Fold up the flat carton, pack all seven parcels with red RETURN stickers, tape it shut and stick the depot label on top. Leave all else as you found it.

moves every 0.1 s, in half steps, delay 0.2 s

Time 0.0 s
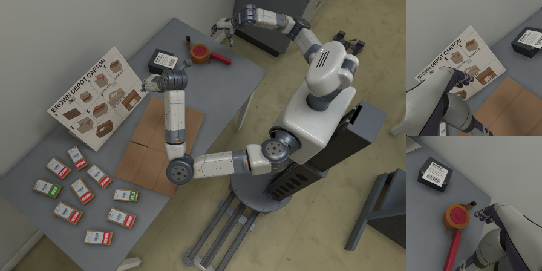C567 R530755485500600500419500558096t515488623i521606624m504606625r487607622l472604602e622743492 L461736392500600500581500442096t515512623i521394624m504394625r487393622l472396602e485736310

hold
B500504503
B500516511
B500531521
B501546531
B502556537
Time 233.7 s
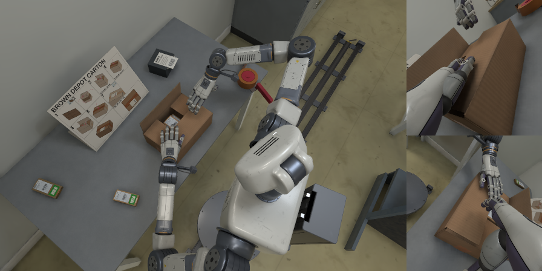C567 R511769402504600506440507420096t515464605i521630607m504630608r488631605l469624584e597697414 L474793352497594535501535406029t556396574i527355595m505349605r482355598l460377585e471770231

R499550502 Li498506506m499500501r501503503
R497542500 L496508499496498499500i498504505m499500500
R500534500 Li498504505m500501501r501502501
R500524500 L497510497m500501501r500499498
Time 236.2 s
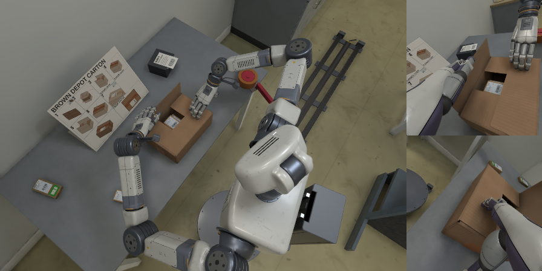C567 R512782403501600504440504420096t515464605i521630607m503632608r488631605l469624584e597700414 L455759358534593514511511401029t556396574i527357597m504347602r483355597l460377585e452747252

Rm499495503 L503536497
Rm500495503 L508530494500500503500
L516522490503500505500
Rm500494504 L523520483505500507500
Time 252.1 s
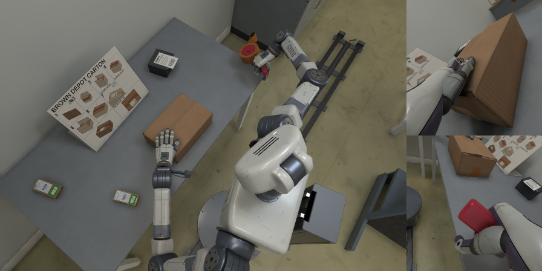C567 R581784455509596473403503478000t538531623i519533576m505532575r492527573l481528573e617724399 L469794347499593536502536407031t556396574i527354591m504347601r483355597l460377585e472770226

R439416600524562447500 Li500504506r500502503
R434418599531564451500
R430424595540564456500 Li500505506m502515515
R425426591545562459500 Li499506507r500501502
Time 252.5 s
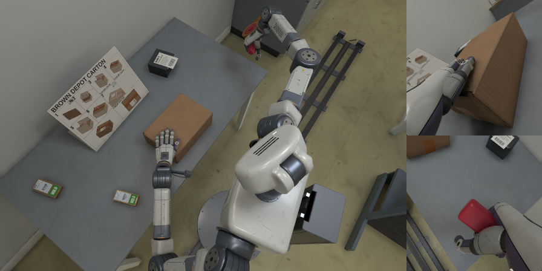C567 R571767474534589472410540519000t538531623i519533576m505532575r492527573l481528573e605708410 L469794347499593536502536407030t556396574i527355594m504347602r482355597l460377585e472770226

R421430587551560467500t501501500
R417434585557560473500t502501499 Lm502514513r500501501
R419442580564558481500 Lr501504504
R418446575567556486500t502501499 Lm503514513r500501500
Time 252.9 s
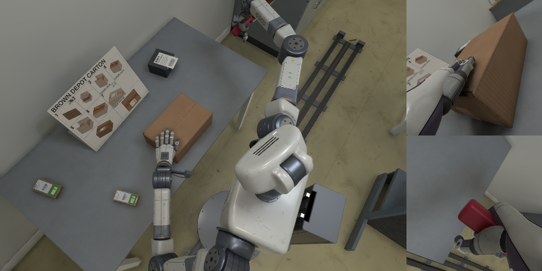C567 R556753492546586479440548564000t539531623i519533576m505532575r492528573l481528573e590698416 L469794347499593536502536407030t556396574i527356597m504347602r482355598l460377585e472770226

R423450566570552494500t501500500 Lm503514513
R427452558574548500500 Li500504504r500500498
R433454548576546509500t498500501 Lr500500498
R439458538575544517500 Lm503514512r500500498
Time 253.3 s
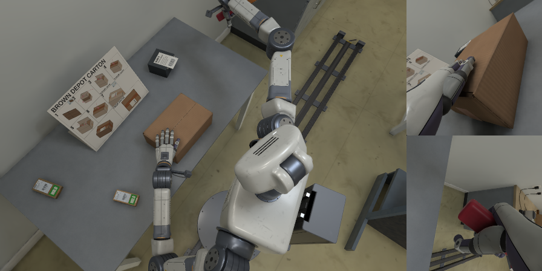C567 R540743506547588499473516595000t541531622i519533576m505532575r492527573l481528573e577692419 L469794347498593536502536407029t556396574i527357598m504347603r482356599l460377585e472770226

R448460521572540527500 Lm503513512r500500497
R453462510568536534500 Li500503504
R461464496563532543500 Li500503504r500500497
R469470484558530549500 Lm503514512r500501499
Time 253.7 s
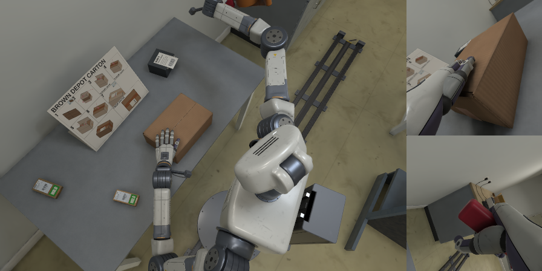C567 R528735514538588530503466594000t539531623i519533576m505532575r492527573l481528573e570691419 L469794347498593536502536407029t556396574i527357597m504347602r482355598l460377585e472770226

R475476471553526558500 Li500505505r500501502
R481482460548524564500 Lr500500502
R489490451540522568500 Lm502515513
R495496444531518571500 Li500504503m502515514
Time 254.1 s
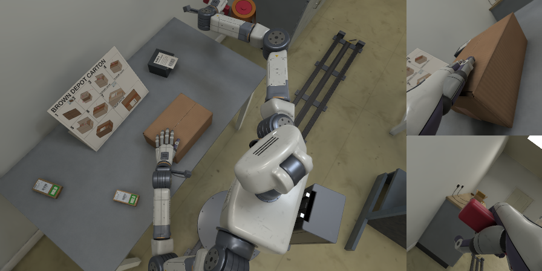C567 R521729511514580558538441571000t539531623i519533576m505532575r492527572l481528573e573694419 L469794347499593536502536407029t556396574i527357597m504347601r482356596l460377585e472770226

R502504436526516575500 Lr500501502
R509510431521514578500
R512518424514514580500 Li500505505r500501501
R515522421509512579500 Lr500500501
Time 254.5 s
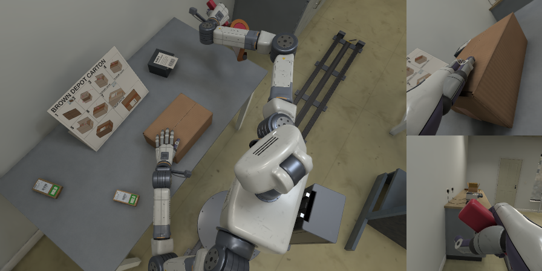C567 R519728500485564575573456552000t539531623i519534576m505532575r492527572l481528573e582698419 L469794347499593536502536407029t556396574i527357596m504347601r482355597l460377585e472770226

R513520438504508561500 Li500504505
R511514459499506538500 Lm503515515
R506508481496502517500 Lr500502502
Lr500503503
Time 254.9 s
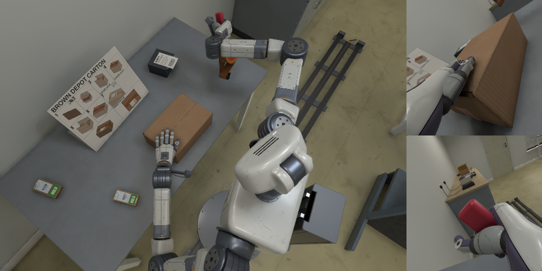C567 R521731486463545582589492544000t539531623i519534576m505532575r491527572l481528573e592701416 L469794347499593536502536407029t556396574i527357597m504347601r482354597l460377585e472770226

R500500500496500499500 Li499503504m502515514
R499500502 Lr500500499
R499500502494500498500 Lm502514513r500501500
Li500503503
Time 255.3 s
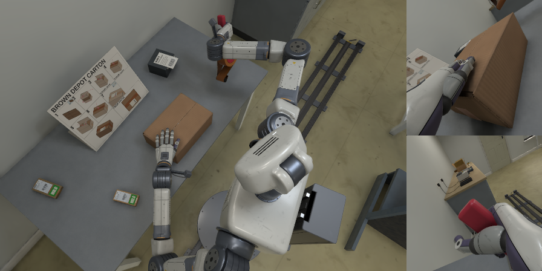C567 R521732485462543582590497544000t539531623i519534576m505532575r491527572l481528573e594701415 L469794347499593536502536407029t556396574i527357597m504347602r482355598l460377585e472770226

Li500502503m503514513r500501502
Lr500499500
R498498499 Lr500501501
Li500505506
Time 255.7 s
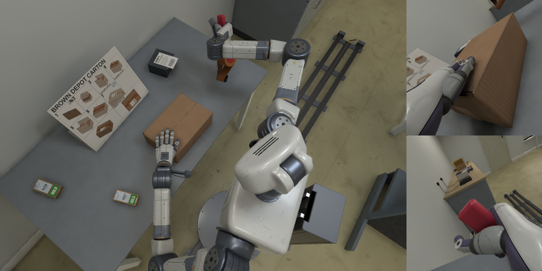C567 R521732485462545581590497544000t539531623i519534576m505532575r491527572l481528573e594701415 L469794347499593536502536407030t556396574i527356597m504346602r482355597l460377585e472770226

Li500506506
Li500506506r500501502
R499500502497500497500 Li500506505
Li500503502
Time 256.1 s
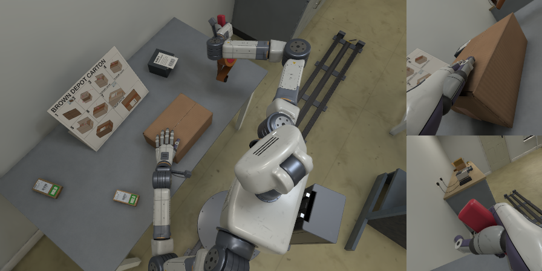C567 R521732485462545581590497544000t539531623i519534576m505532575r491527572l481528573e594701415 L469794347499593536502536407029t556396574i527357598m504347602r482355597l460377585e472770226

Lr500501501
Lr501500500
Li500504504
Li500504504
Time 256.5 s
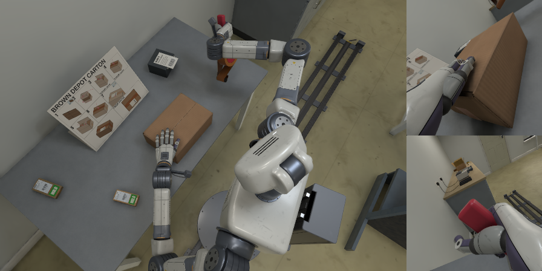C567 R521732485462545581590497544000t539531623i519534576m505532575r491527572l481528573e594701415 L469794347499593536502536407029t556396574i527357596m504347602r482355597l460377585e472770226

hold
Re500500500 Lr500501500
Re500500500 Li500503504
Re500500500 Lm502515513r500501501
Re500500500 Lr500502502
Re500500500
Re500500500 Lr499501502
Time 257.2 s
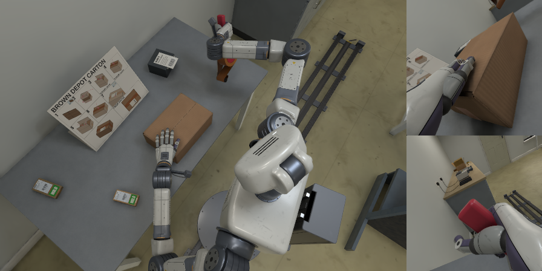C567 R521732485462545581590497544000t539531623i519534576m505532575r491527572l481528573e594701415 L469794347499593536502536407030t556396574i527356596m504346602r483355597l460377585e472770226

Re500500500 Lm503516514r499502503
R498498499e500500500 Li500503504r499501502
Re500500500 Lr500501501
Re500500500 Li500504505r500501500
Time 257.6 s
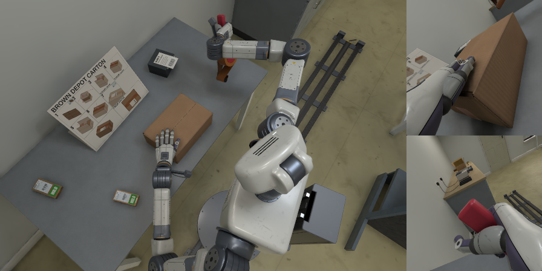C567 R521732485462545581590497544000t539531623i519534576m505532575r491527572l481528573e594701415 L469794347499593536502536407029t556396574i527356596m504347602r482355598l460377585e472770226

Re500500500 Lr499500500
Re500500500 Li500503504m502516515r500501501
Re500500500
Re505566494 Li500504504
Re505592491 Li500507507m503515514
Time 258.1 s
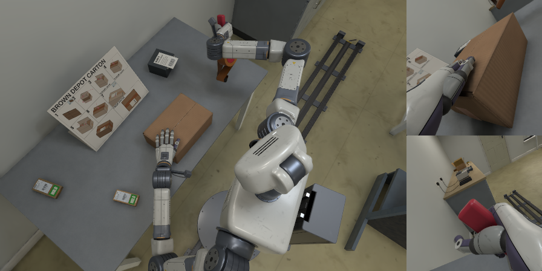C567 R521732485462545581590497544000t539531623i519534576m505532575r491527572l481528573e594701415 L469794347499593536502536407029t556396574i527356597m504347602r482355597l460377585e472770226

Re506600490 Li500506506
Re504522498 Li500502502
Re504522498 Li500502502e498494506
Re500504500
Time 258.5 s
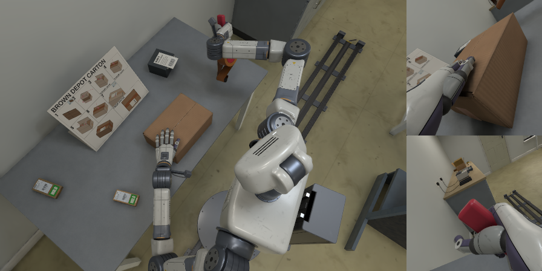C567 R521732485462545581590497544000t539531623i519534576m505532575r491527572l481528573e594702415 L469794347499593536502536407029t556396574i527357598m504347602r482355597l460377585e472770226

Re497492500
Re497502500
Re500504500 Lm502515514
Re500502500
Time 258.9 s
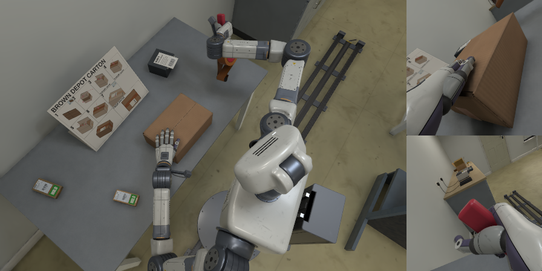C567 R521731485462545581590497544000t539531623i519534576m505532575r491527572l481528573e594702415 L469794347499593536502536407030t556396574i527356597m505347602r482355597l460377585e471770226

Re500500500
Re500498500
Re500498500
Re500500500 Li500504503r500502502
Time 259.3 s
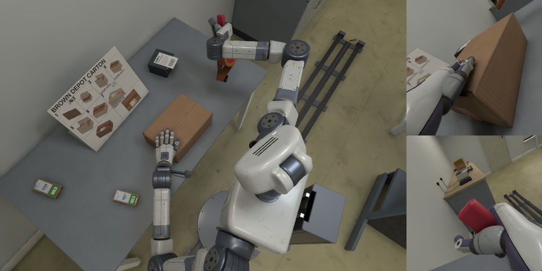C567 R521732485462545581590497544000t539531623i519534576m505532575r491527572l481528573e594703415 L469794347499593536502536407030t556396574i527356597m504347602r482355597l460377585e471770226

Re500500500
Re500500500
Li500502503
Li500501502
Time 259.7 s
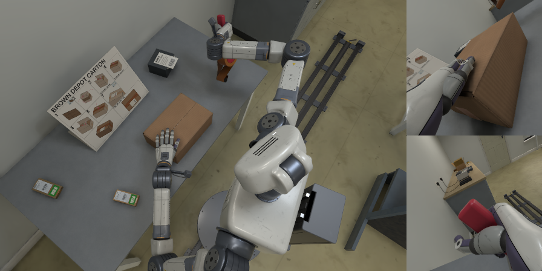C567 R521732485462545581590497544000t539531623i519534576m505532575r491527572l481528573e594703415 L469794347499593536502536407029t556396574i527357596m504347602r482355597l460377585e471770226

Li500502503
R496498499 Li500504505
R491498495497498500500
R482496490 Li500505506
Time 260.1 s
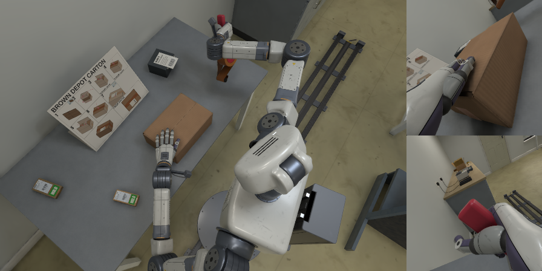C567 R521732485462545581590497544000t539531623i519534576m505532575r491527572l481528573e594703415 L469794347499593536502536407030t556396574i527356595m504347602r482355597l460377585e471770226

R476494488497496503500
R469494484498494506500
R467494480496494507500e490516502 Lr501501502e496498507
R463492476496494507500e487522502
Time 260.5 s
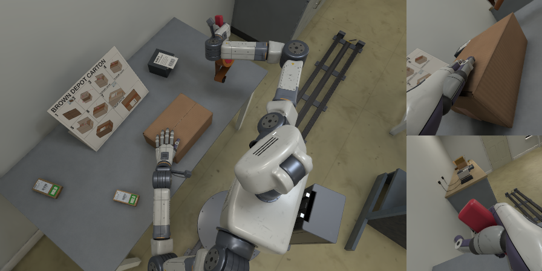C567 R518731483459544580589499546000t539531623i519534576m505532575r491527572l481528573e593704416 L469794347499593536502536407029t556396574i527357597m504347602r482355597l460377585e471770226

R465494476496494507500e492524501
R467492474497494510500e492524501 Lr500500501
R471494473495494512500e493528499
R475494474494496513500e497534497 Lr500501502
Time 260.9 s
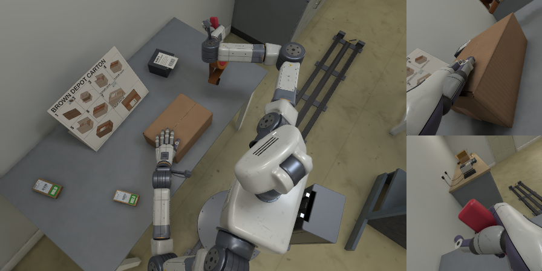C567 R511730478453542578587505550000t539531623i519534576m505532575r491527572l481528573e591707416 L469794347499593536502536407029t556396574i527357597m504347602r483355598l460377585e471770226

R485494477494498513500e498532496 Li500504504r500502502
R494494479494500513500e502534494 Lr500501500
R503494484494500513500e506532492
R510494488494502513500e511532491 Li499503503
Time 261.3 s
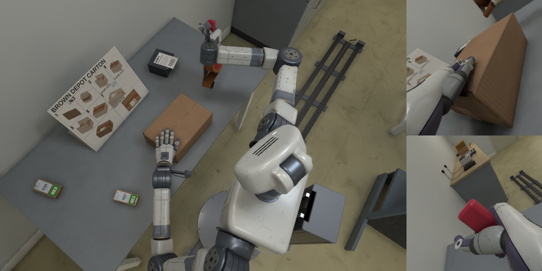C567 R507729473447539576585514551000t539531623i519534576m505532575r491527572l481528573e590713416 L469794347499593536502536407029t556396574i527357597m504347602r482355598l460377585e471770226

R521494491495506512500e515532489 Lr500501501
R528492495495508512500e516530487 Lr500502502
R534492497495508512500e521532484
R537490500497508510500e524528484 Lr500502503
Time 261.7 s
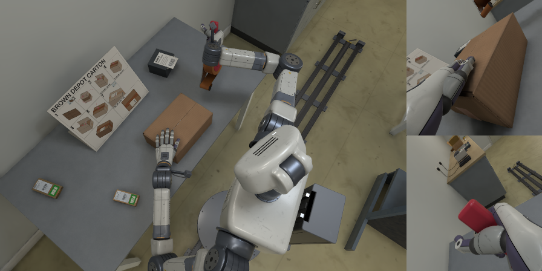C567 R509728471446535576584524549000t539531623i519534576m505532575r491527572l481528573e592720414 L469794347499593536502536407029t556396574i526357597m504347602r482355597l460377585e471770226

R540490502498510509500e523520485 Li500503503m502514514r500501502
R539490504499510507500e522514487 Lr500502502
R536490504498510506500e522508490 Li500503504r500502502
R531494503498508506500e516508490 Li500504504m502513513
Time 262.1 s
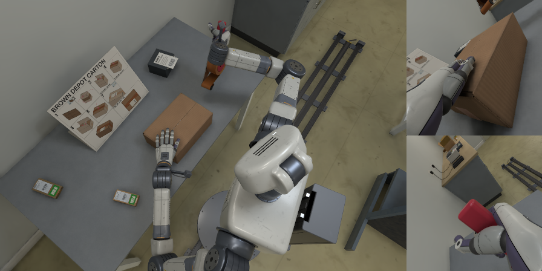C567 R517726471448532579585530544000t539531623i519534576m505532575r491527572l481528573e596726411 L469794347499593536502536407029t556396574i526357597m504346602r482355598l460377585e471770226

R524494502497506503500e514506493 Li500504504
R517496501499504502500e510504495 Li500504504
R509496502e504500498 Li500504505r500501502
R503498500497502500500e503498500 Lm503514513
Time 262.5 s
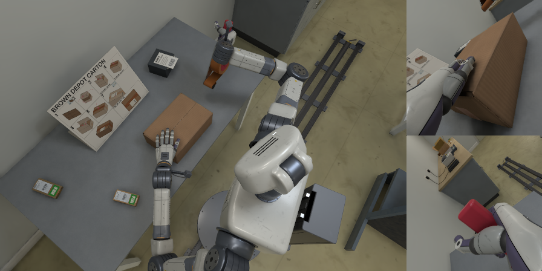C567 R523725471450530581586533540000t539531623i519534576m505532575r491527572l481528573e600728408 L469794347499593536502536407030t556396574i527356596m504346602r482355597l460377585e471770226

Re502496501
Lr500501501
R499500502 Lm503514512
Lr500501500
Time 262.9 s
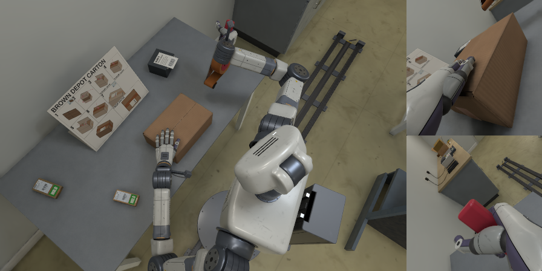C567 R524725471451530582586533539000t539531623i519534576m505532575r491527572l481528573e601728408 L469794347499593536502536407030t556396574i527356597m504347602r482355598l460377585e471770226

R498504499497500503500
R500510494e499524492
R502524488498502509500e497550482 Lm503515513r500502502
R503538484497502513500e493570471 Lm503515514
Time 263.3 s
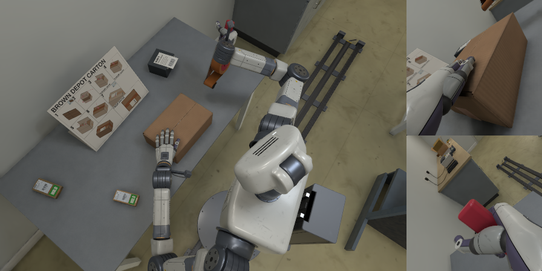C567 R524725471451529582585534539000t539531623i519534576m505532575r491527572l481528573e601728408 L469794347499593536502536407029t556396574i527357597m504347602r482355597l460377585e471770226

R504548480496504517500e494582461 Lm502516514r501503503
R503548479496504517500e494584455
R501540483497502516500e491570458 Lr501503503
R500528487497502510500e490554468 Lm503516515r500503503
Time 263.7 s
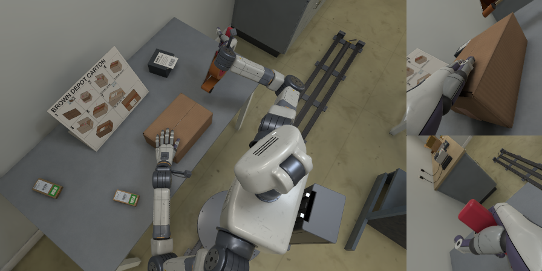C567 R525732468450525583582542538000t539531623i519534576m505532575r491527572l481528573e600740402 L469794347499593536502536407029t556396574i527357597m504347602r483356598l460377585e471770226

R501514493498502506500 Li501504503
Lr500503504
R499500502497500500500 Lm503514514
Li500505505
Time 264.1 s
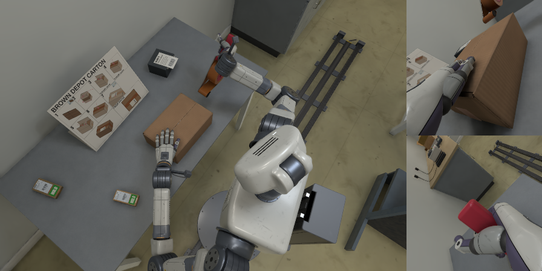C567 R525737466449521583580548536000t539531623i519534576m505532575r491527572l481528573e598752396 L469794347499593536502536407029t556396574i527357597m504347602r482356598l460377585e471770226

Li500504505m502514513r500501501
R498508499496500502500 Lm502515513
R495530496495500503500e486538473
R494552492492500504500e472566453 Li500503504m502514513r500501501
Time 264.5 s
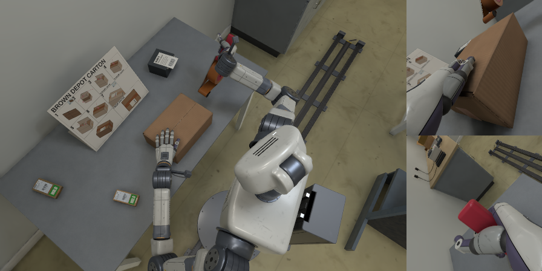C567 R525738466449522583580548537000t539531623i519534576m505532575r491527572l481528573e598752396 L469794347499593536502536407029t556396574i527357597m505347603r482356598l460377585e471770226

R491562489490500505500e467572443 Li500503503m502514513
R489556488493502505500e470560448 Li500503503
R486544483495502503500e468550454 Li500503503m502514513
R483532480e464544459 Lr500501502
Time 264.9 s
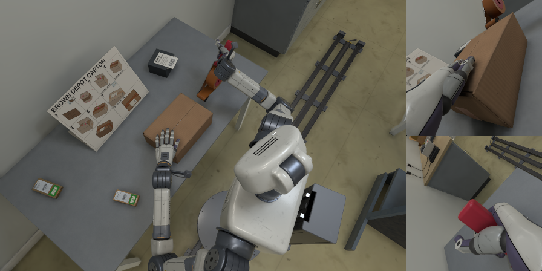C567 R524747464448523582578552535000t539531623i519534576m505532575r491527572l481528573e594761388 L469794347499593536502536407029t556396574i527357597m504347602r482355598l460377585e471770226

R481518476e461540462
R481512476e462536465
R481506479e465528473
R486502483e471522478 Lr500502502
